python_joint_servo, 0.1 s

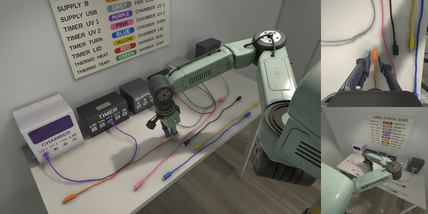R joints 56 106 -96 128 96 -87 164, 598 -3 22, -1 -21 -98, -100 7 -1, 22. Torso joints 593. Base. Camera 156 394 647, 61 -48 -63, -63 -77 -3
arm.servo_j([0.981, 1.858, -1.680, 2.239, 1.672, -1.511, 2.868])
arm.gripper.move(0.022)
torso.move(0.593)
base.move(0.000, 0.000, 0.000)

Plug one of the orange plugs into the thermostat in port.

arm.servo_j([0.975, 1.855, -1.688, 2.232, 1.674, -1.512, 2.865])
arm.gripper.move(0.000)
